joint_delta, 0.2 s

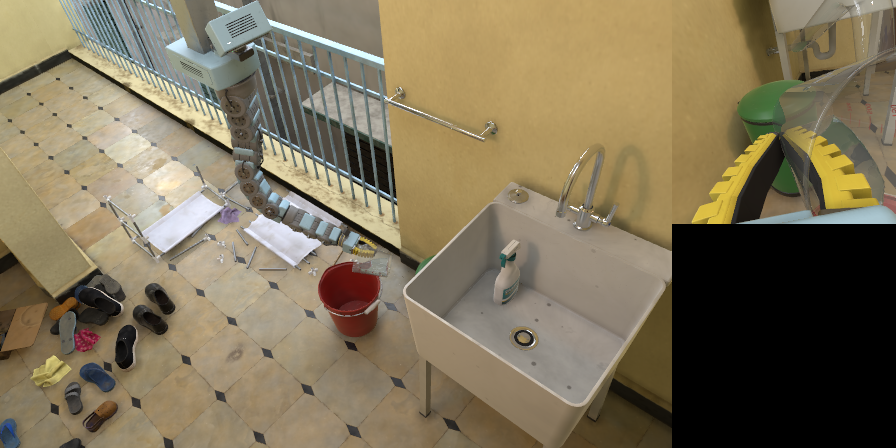R joints -34 -4 9 17 42 7 -22, 600 123 434, 92 33 -21, 35 -94 6, 2. Torso joints 25. Base. Camera 1703 -856 2145, -57 41 -71, 70 70 -15

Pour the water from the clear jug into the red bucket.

R440501508481500536554498 B500500500
